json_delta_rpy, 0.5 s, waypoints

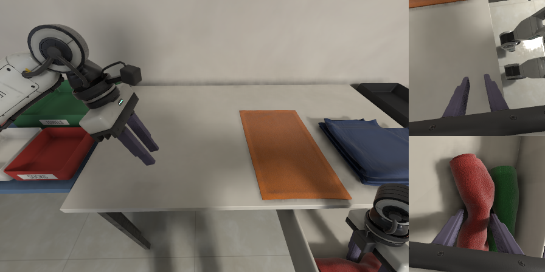R 197 -424 720, -33 -16 -93, -94 -1 33, 60. L 410 138 954, -4 -31 -95, -100 -1 4, 34. Base. Head 0 46. Camera 151 0 1285, 70 0 -72, 0 -100 0

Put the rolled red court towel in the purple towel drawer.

{"right": {"position": {"x": 4.4, "y": 1.5, "z": 9.8}, "rotation": {"roll": 0.1, "pitch": -0.1, "yaw": 0.0}}, "base": {"forward": 0.1, "left": 0.0, "turn_left": 0.0}, "head": {"pan": 0.0, "tilt": 0.1}}
